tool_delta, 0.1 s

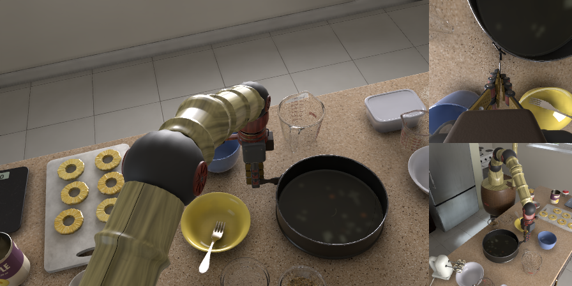R 4 971 735, 0 100 0, 3 0 -100, 1. Camera 1013, -8 74 67, 99 10 0

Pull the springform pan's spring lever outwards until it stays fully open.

R505475500501501544499
